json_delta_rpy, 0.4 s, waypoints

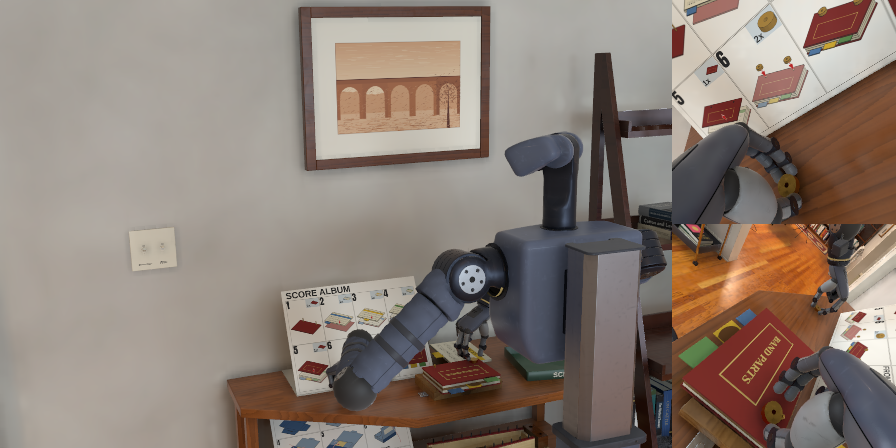R 483 -15 81, 0 0 -100, -17 99 0, 33, tips 15 23 124, 24 71 125, 6 71 125, -10 40 66, -21 40 59. L 465 370 15, 0 0 -100, -99 -16 0, 17, tips 15 -30 124, 24 -62 125, 5 -63 126, -10 -43 56, -22 -41 50. Base. Camera -1315 901 886, 94 -27 -20, -28 -96 -3

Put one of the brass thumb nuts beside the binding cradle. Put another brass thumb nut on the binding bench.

{"right": {"position": {"x": -1.2, "y": -0.6, "z": -12.5}, "rotation": {"roll": 0.0, "pitch": 0.0, "yaw": 1.4}, "grip": 0.33, "thumb": {"thumb_x": 0.1, "thumb_y": -0.2, "thumb_z": 0.0}, "index": {"index_x": 0.0, "index_y": -0.1, "index_z": 0.0}, "middle": {"middle_x": 0.0, "middle_y": -0.1, "middle_z": 0.0}, "ring": {"ring_x": -0.3, "ring_y": 0.0, "ring_z": 0.4}, "little": {"little_x": 0.2, "little_y": 0.0, "little_z": 0.0}}, "left": {"position": {"x": -0.3, "y": 0.1, "z": 0.4}, "rotation": {"roll": 0.0, "pitch": 0.0, "yaw": 0.1}, "grip": 0.03, "thumb": {"thumb_x": 1.4, "thumb_y": -11.2, "thumb_z": -3.1}, "index": {"index_x": -1.1, "index_y": 4.9, "index_z": -1.9}, "middle": {"middle_x": 0.6, "middle_y": 6.4, "middle_z": -2.5}, "ring": {"ring_x": -0.1, "ring_y": -0.3, "ring_z": -0.4}, "little": {"little_x": 0.7, "little_y": 0.8, "little_z": 0.6}}}
